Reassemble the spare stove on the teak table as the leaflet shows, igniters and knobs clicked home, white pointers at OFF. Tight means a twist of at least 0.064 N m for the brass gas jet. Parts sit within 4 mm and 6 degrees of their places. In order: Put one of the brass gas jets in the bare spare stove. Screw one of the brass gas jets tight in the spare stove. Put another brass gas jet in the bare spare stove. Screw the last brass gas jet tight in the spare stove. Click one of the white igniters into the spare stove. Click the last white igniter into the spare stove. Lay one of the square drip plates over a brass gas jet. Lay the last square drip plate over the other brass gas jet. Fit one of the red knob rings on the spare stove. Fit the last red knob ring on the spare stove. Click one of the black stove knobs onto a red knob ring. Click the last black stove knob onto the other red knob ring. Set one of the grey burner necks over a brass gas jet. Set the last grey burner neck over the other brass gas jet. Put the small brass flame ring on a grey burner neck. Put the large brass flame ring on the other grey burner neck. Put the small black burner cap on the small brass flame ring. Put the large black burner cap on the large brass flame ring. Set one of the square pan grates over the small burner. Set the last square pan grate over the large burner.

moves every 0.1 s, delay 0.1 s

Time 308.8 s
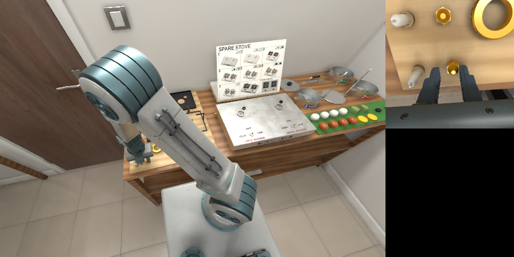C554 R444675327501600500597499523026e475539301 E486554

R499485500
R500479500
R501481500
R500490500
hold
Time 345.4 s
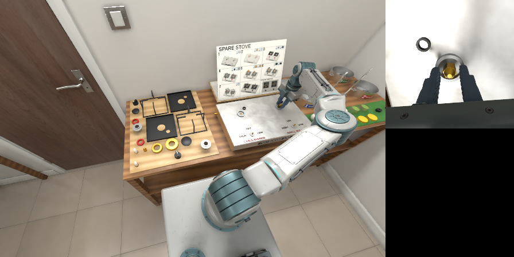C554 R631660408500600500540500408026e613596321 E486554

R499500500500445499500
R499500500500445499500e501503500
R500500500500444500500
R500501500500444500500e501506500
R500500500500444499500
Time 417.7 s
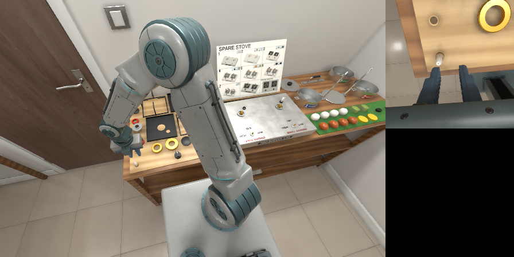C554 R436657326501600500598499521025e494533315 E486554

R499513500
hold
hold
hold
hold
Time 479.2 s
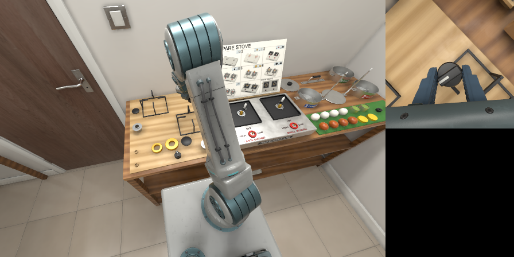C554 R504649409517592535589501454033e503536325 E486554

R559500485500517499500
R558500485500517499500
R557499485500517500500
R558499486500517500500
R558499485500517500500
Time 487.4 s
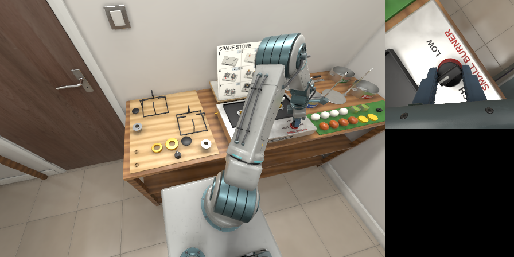C554 R640656373538592489470501405033e557550343 E486554

R497503498
R498504500
R498504501
R498504503
R498504504
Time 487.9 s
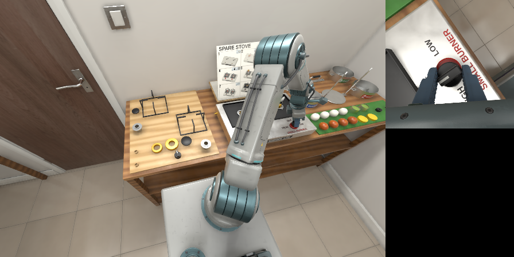C554 R639656373538592489470501405033e557550343 E486554

R499503505
R499504505
R500504504
R502504502
R503503501
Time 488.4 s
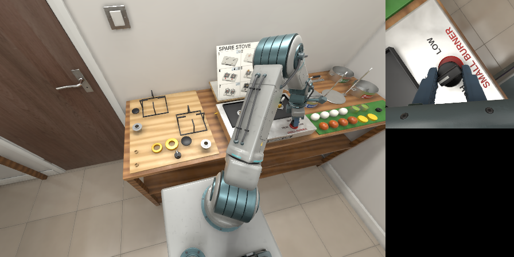C554 R639656374538592488470500405033e557551344 E486554

hold
R504504499
R504504498
R504503497
R503503496
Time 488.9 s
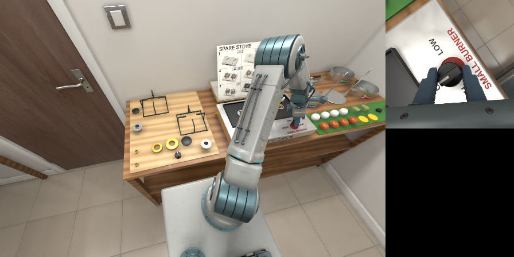C554 R640656374537592489470500405033e558551343 E486554

R503504496
R501504496
hold
R499504496
hold
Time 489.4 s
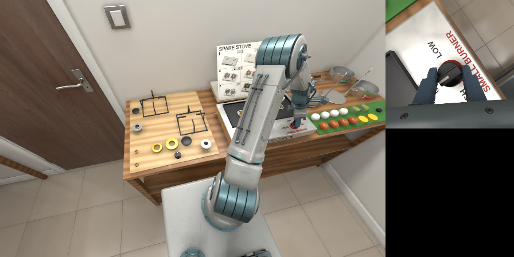C554 R640656373538592489470501405033e558550343 E486554

R499503496
R500501498
R500501499
R500503500
R500503500500500500500
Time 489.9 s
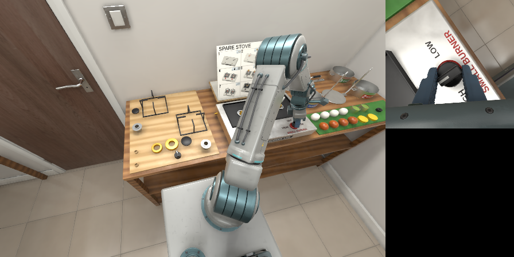C554 R640657372537592489470501405033e558550343 E486554

R500503500
R500502500
R500503499
R500504500
R500504500
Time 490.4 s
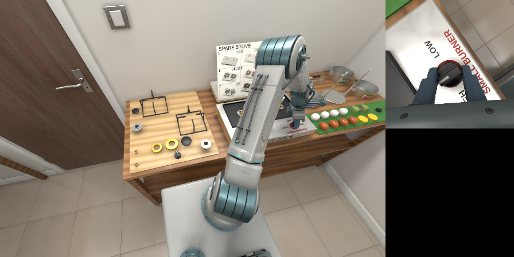C554 R640658372537592489470501405033e558551343 E486554

R500505500
R500505500501500500500
hold
R500504500500500500500
hold
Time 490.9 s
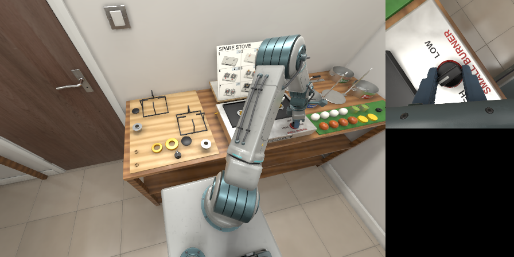C554 R640658373538592490470502405033e558551344 E486554

hold
R500500500
hold
hold
hold
hold
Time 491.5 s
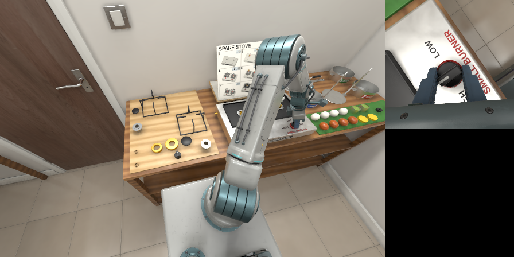C554 R640658372538592490470501405033e558551343 E486554

R500503500
R500506500
R500509500
R500512500
hold
hold
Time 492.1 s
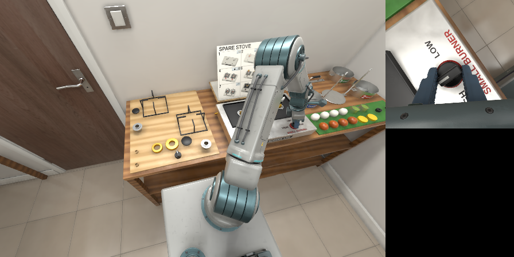C554 R640659373539592490470502405033e558552344 E486554

hold
R500508500
R500505500
R500502500
R500500500
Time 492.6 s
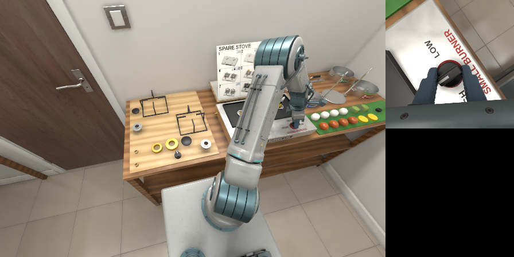C554 R640659373538592489470501405033e558552344 E486554

hold
R501499500
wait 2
R500499500501500500513
hold
R500500500
hold
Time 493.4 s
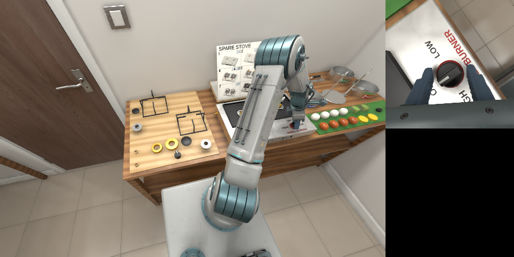C554 R640658372538592489470501405046e558551344 E486554

hold
hold
R500483500
R497467500500499500500
R485463499500494501500
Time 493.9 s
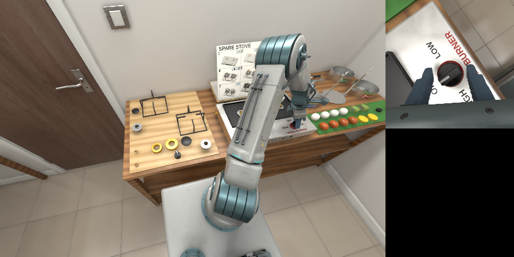C554 R640654372538592490470502405046e557550343 E486554

R470472498500489502500
R456487497500483503500
R447499496500479504500
R443505495500478504500
R442505496500478504500
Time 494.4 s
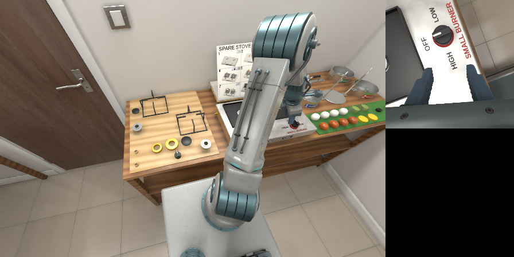C554 R620645371535594500497501400046e548536330 E486554

R442505495499478505500
R442505495499477505500
R443505494498477505500
R442505494498478504500
R442506493498478504500
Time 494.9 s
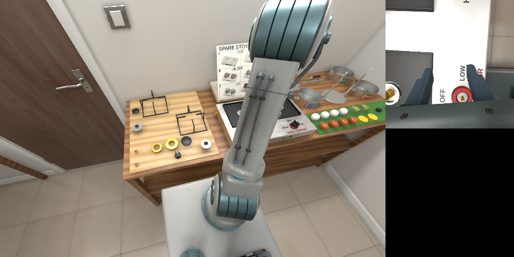C554 R590648368526596511537501407046e540527317 E486554

R442506493498478504500
R443505492497478504500
R443505491497478504500
R443505489497478504500
R443505488496478503500
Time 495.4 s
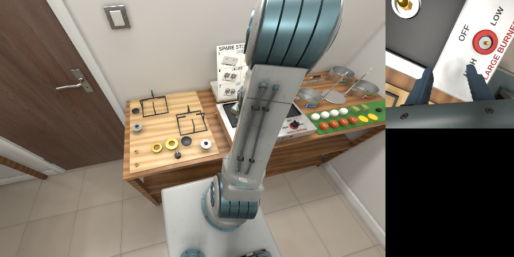C554 R560651364514598515571501429046e535522308 E486554

R443505488496477503500
R443505487496477503500
R445505485496478502500
R445505484496478502500
R444505483496478502500
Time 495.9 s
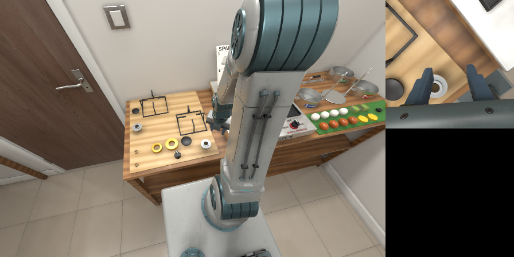C554 R531654357505599512593500463046e529521304 E486554

R445505481496478502500
R446505479496477501500
R447505478496477500500
R449505476495478500500
R450506474495478500500
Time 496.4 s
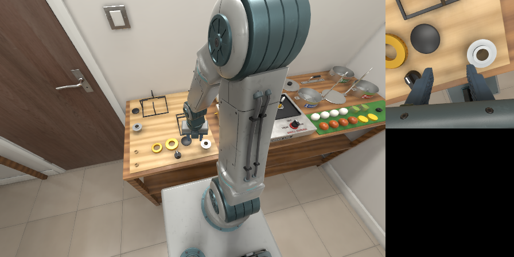C554 R502656346501600505600499504046e522521304 E486554

R455510475496480500500
R462515479497483500500
R477520487498490500500
R491520494
R499513499500499501500
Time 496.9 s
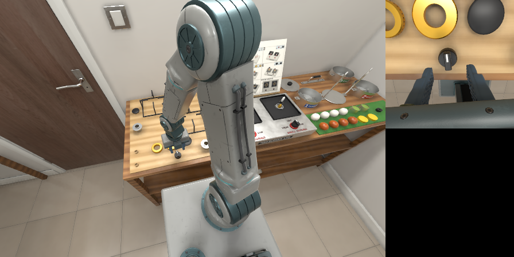C554 R484664336501600500595499532046e511525309 E486554

hold
hold
hold
hold
R499510501500499500478
R498520501
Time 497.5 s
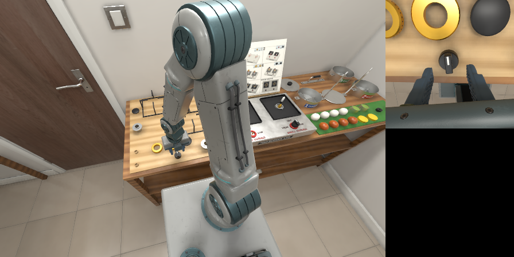C554 R484666336500600500595500532046e509526312 E486554

R498523501499499500500
R500517501
R501509500
hold
hold
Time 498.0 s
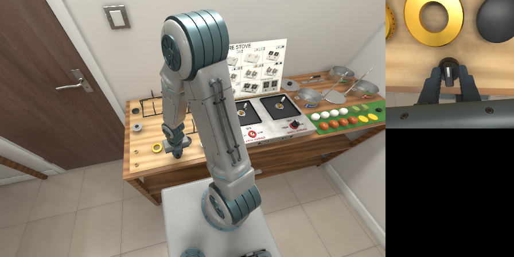C554 R484674337500600499594500533024e503532319 E486554

hold
R500500500500500500476
hold
hold
hold
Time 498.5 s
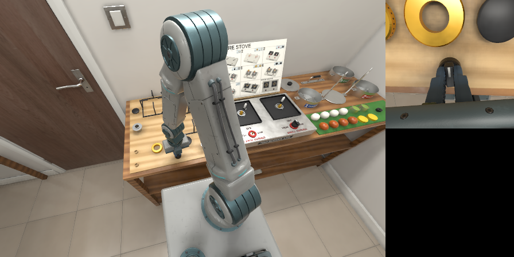C554 R483674337500600499594500533011e503532319 E486554

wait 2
R504484502
R510469505e532481481
R524467512500501500500e540481482
R538476519500502500500
R545483523500502500500
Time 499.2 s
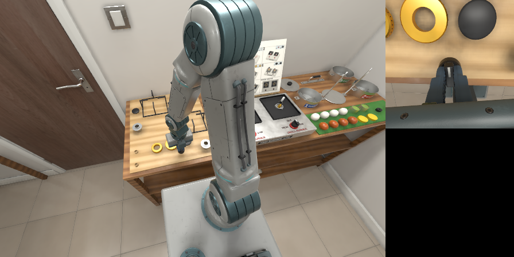C554 R490664340500600500595500533011e513526314 E486554

R549485522500502500500
R550486520500502499500
R550487519500502499500
R551488517500502499500
R552489516500502500500
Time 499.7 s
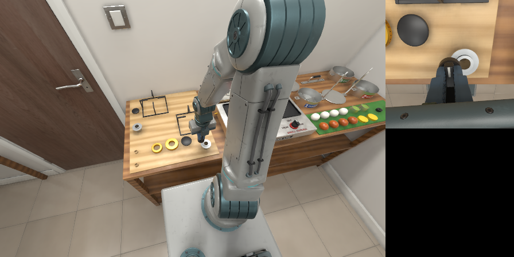C554 R516656351500600499596500529011e529522309 E486554

R552490514500502500500
R553491513500502499500
R553491511500502499500
R553490509500502499500
R554490506500502499500
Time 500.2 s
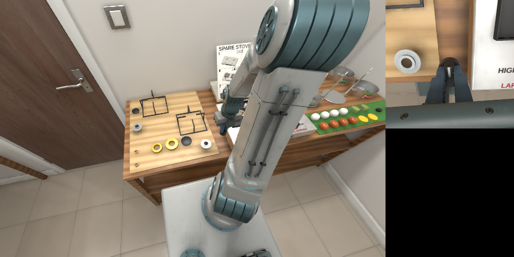C554 R543651357500600499597501526011e539522306 E486554

R554490504500502500500
R554490503500502500500
R554491502500502499500
R549497501500502499500
R541505500500502500500
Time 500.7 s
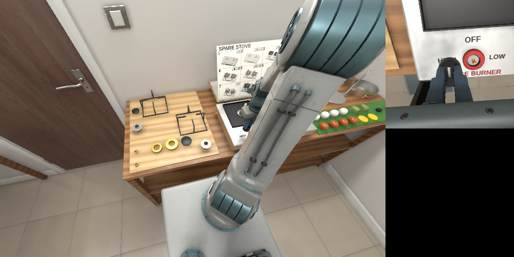C554 R571646359500600499597500522011e548522305 E486554

R525513500
R510517500
R501512500
hold
hold
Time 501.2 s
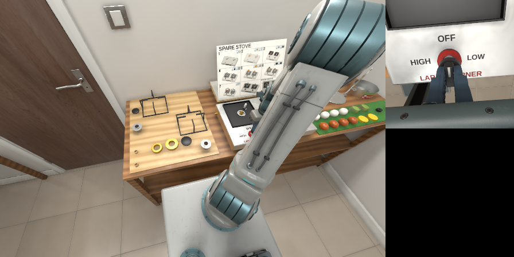C554 R580652359500600499598500521011e555526309 E486554

hold
hold
R499505501
R499510501501500500500
R499512501
R500510500
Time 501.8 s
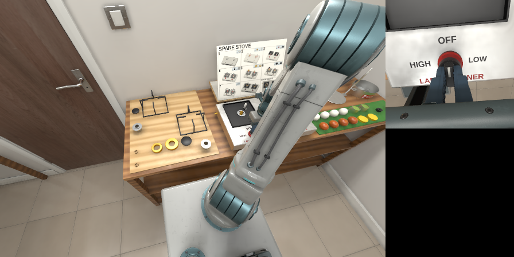C554 R580655359500600500598500521011e555527311 E486554

hold
R500502500
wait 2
R500504500
R500507500
R500509500
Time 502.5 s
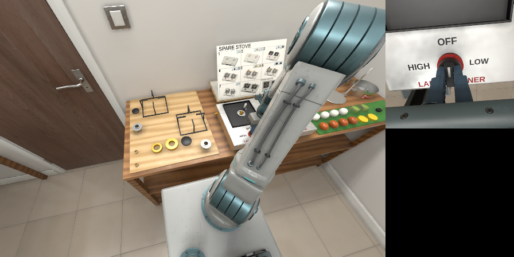C554 R580656359500600500598500521011e556527312 E486554

R500511500
R500512500
hold
hold
R500513500
R500515500
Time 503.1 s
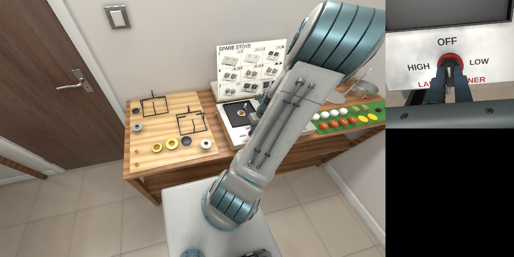C554 R580657360500600500598500521011e557528313 E486554

hold
hold
R500511500
R500507500
R500503500
R500499500
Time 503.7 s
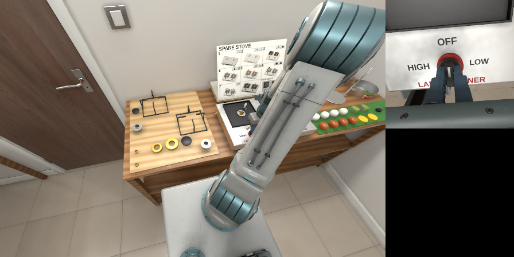C554 R580656360500600500598500521011e557528313 E486554

hold
hold
R500498500500500500513
hold
hold
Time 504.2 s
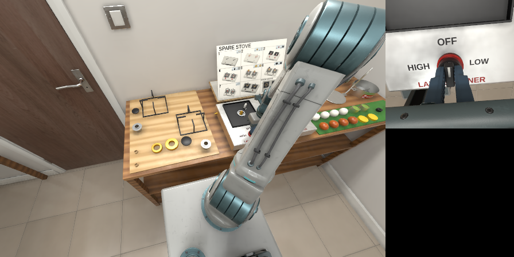C554 R580656359500600500598500521024e556528312 E486554

R500500500
hold
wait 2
R498485500500500500540
R494471499
R480471496
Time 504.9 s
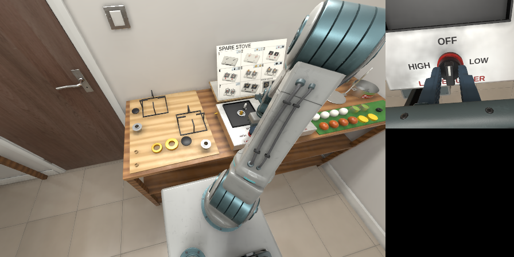C554 R580654359500600500598500521035e555527310 E486554

R464484494
R454497493
R450505492
R449509491
R449510492
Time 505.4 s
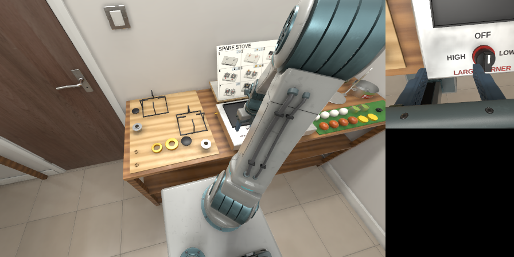C554 R562647356500600500598500521064e544521303 E486554

R449510492
R449511492
R449511491
R451511491
R457515492500499501500
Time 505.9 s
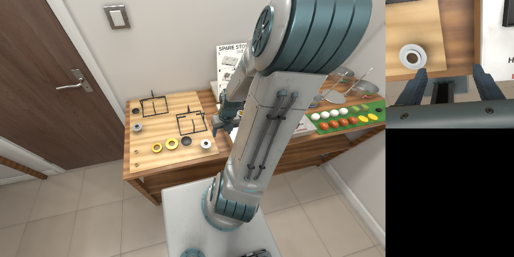C554 R535653352501600500598499521064e536521303 E486554

R466520495e492507521
R480522497e496509524
R492519499
R499512499
hold
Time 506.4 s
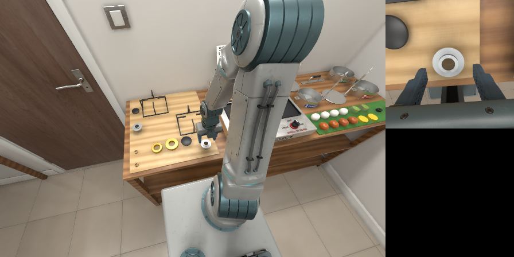C554 R520662349500600500598500522064e531524313 E486554

hold
hold
hold
R499510501
R498520501
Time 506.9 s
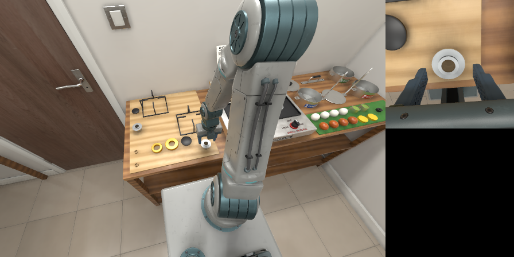C554 R520663349500600500598500522064e531525314 E486554

R498522501
R499517500
R500509499
hold
hold
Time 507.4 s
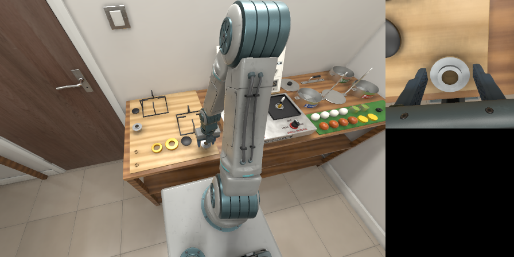C554 R520672350500600500598500522064e529530324 E486554

hold
R500500500500500500460
R500500500500500500460
R500500500500500500460
R500500500500500500490
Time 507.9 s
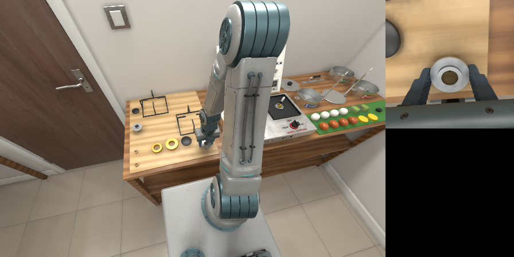C554 R520672350500600500598500522051e529530324 E486554

R500500500500500500490
R500500500500500500490
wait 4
R504483502
R509467505
R522461511
R534466518
R541470522
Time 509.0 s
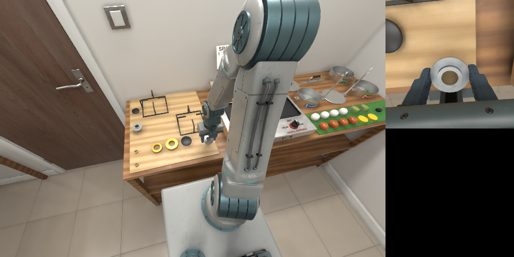C554 R524661352500600500598500522051e534524314 E486554

R544472523
R545475523
R547480525
R549488526
R550494526
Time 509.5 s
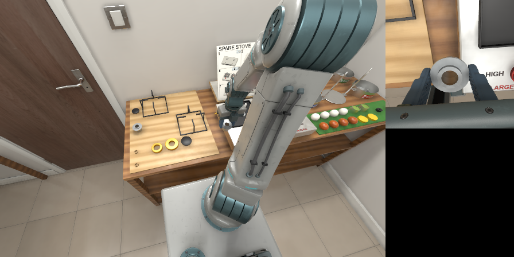C554 R547647364499600500598501522051e542522306 E486554

R550497526
R550498526
R550498526
R551498526
R551497526
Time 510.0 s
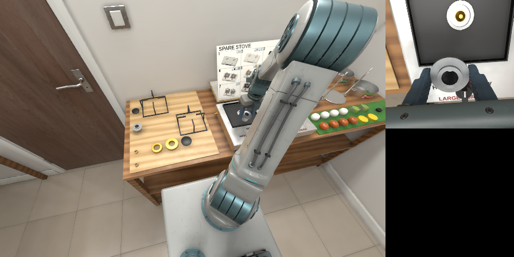C554 R573645377499600499598501522051e554528315 E486554

R550497526
R550498527
R550498527
R550498526
R550497526
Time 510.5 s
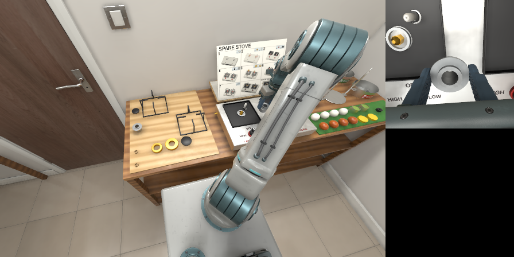C554 R599644391499600499598501522051e567539324 E486554

R550497526e528532517
R550499526e528536518
R546503524501501499500e525538518
R539509521
R523515513
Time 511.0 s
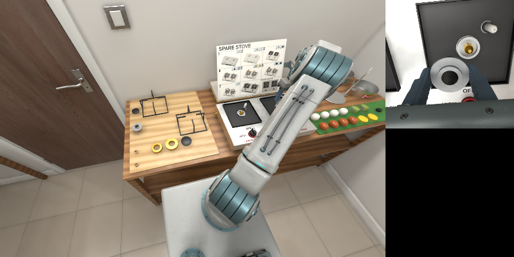C554 R625643404499600500598501522051e581556334 E486554

R510518505
R501512501
hold
hold
R500500500
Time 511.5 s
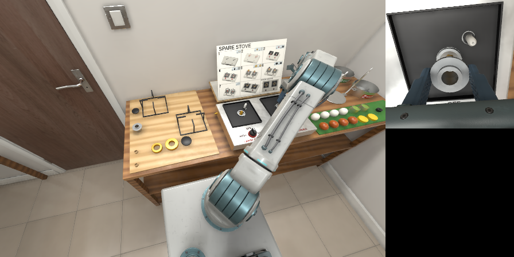C554 R631649408500600500598500521051e585565338 E486554

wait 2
R500505500
R500510501
R500512501
R500510500
R499508499
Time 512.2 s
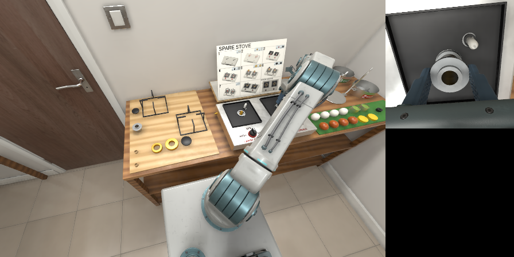C554 R631653408500600500598500521051e586566338 E486554

R500508500
R500505500
R500502500
hold
hold
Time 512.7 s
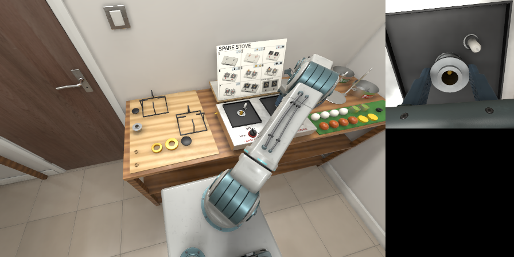C554 R631656408500600500598500521051e586567339 E486554

R500500500500500500513
hold
hold
hold
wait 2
R498483500
